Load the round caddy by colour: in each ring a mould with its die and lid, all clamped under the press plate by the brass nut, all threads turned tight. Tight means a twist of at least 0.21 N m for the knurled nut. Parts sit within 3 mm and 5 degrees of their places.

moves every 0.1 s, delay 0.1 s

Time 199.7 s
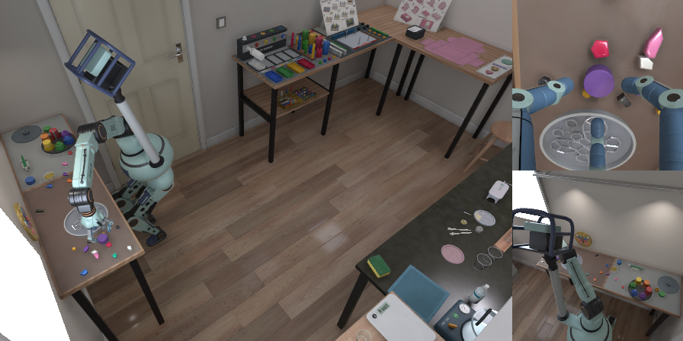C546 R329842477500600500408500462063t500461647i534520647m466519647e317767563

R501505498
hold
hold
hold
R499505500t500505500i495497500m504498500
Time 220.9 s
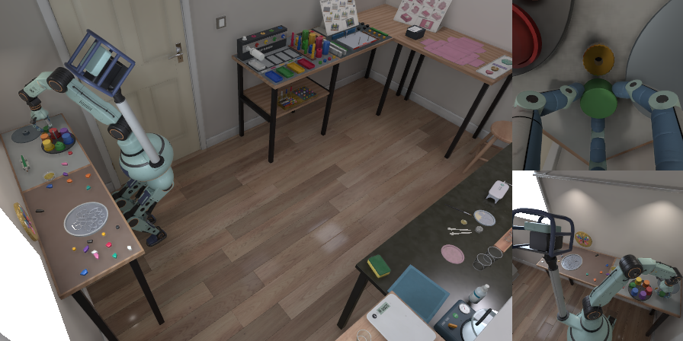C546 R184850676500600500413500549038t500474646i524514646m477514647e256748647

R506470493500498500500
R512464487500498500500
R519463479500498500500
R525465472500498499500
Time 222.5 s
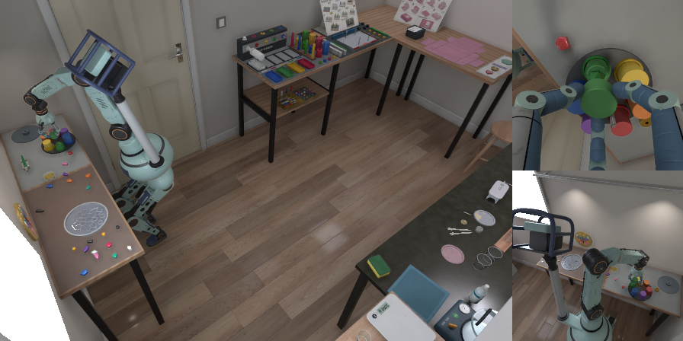C546 R221828633500600500407500537037t500475646i523514646m477514646e299727630

R500510500
R500505500
hold
hold
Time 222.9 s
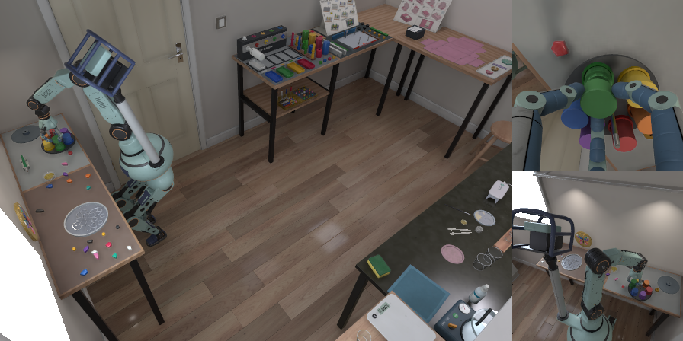C546 R222834633500600500407500536037t500475646i523514646m477513646e297728630

hold
R500505501t500509497i490493495m512494495
R500510501t500514494i483489491m518490491
R499511501t500516493i481488490m520489490
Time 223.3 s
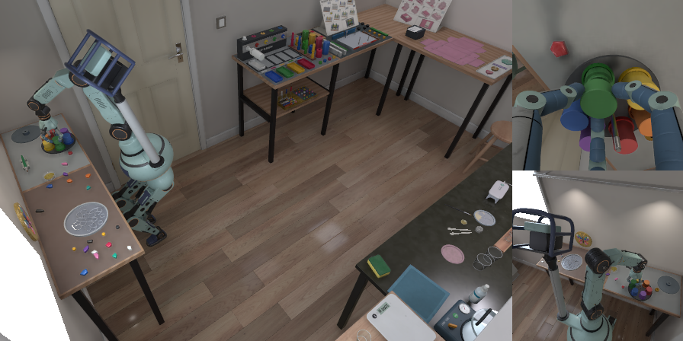C546 R222836633500600500407500536036t500475646i523514646m477513646e296728630

R499510500
R500508500t500515494
R500507500m518490491
R500507500i482488491
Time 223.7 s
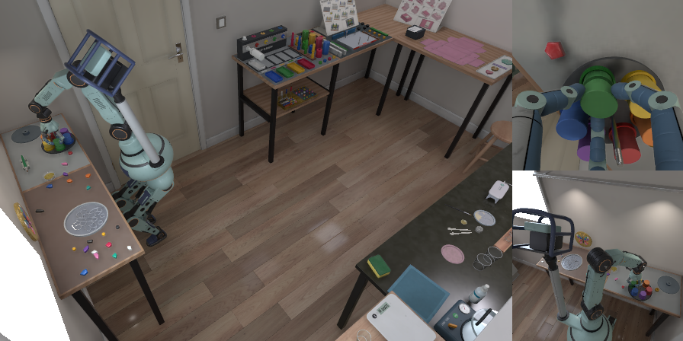C546 R221840633500600500407500536034t500476646i522513645m479512645e294729630

R501508500
R501509500m516490493
R500509500
R500509501
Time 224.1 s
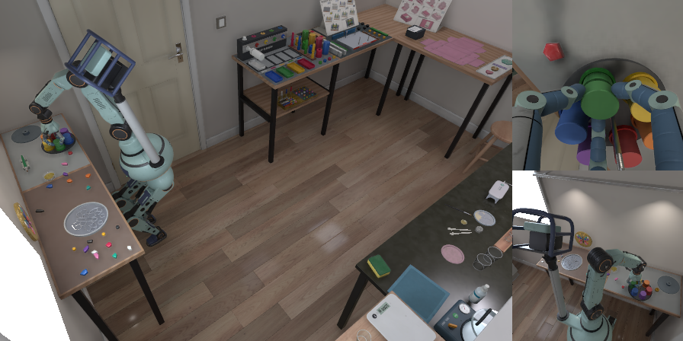C546 R222841633500600500407500536033t500476645i523513646m480513644e293729630

hold
hold
Ri480490491m518489491
Rt500512495i485492494m515492493
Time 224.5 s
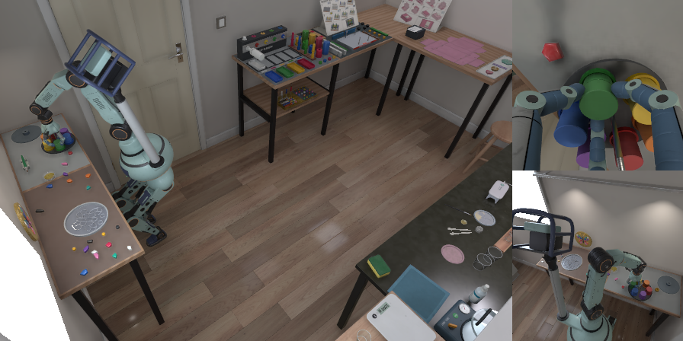C546 R222842633500600500407500536035t500475646i524512645m478513646e292729630

R500503500t500504499i495497499m506497498
R500502500t500499500i501500500m500501500
R499501500t500497500i502501500m498501500
R499500500t500495500i504502500m497502500
R500499500t500491500i506505500m494504500
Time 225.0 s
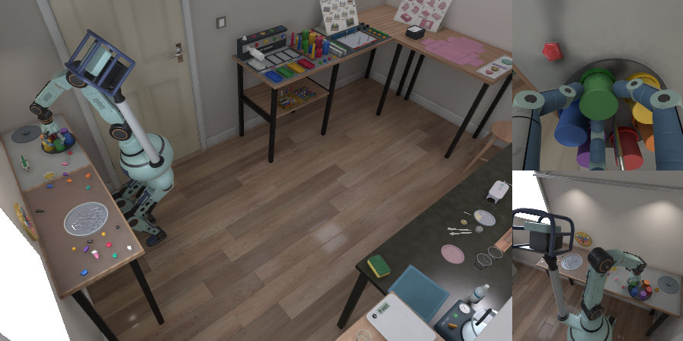C546 R222842633500600500407500536040t500473646i526513646m475514646e292729630

R500496500m494504500
R500489500i502503500m496502500
R498481499
R489475494t500500501i500500501
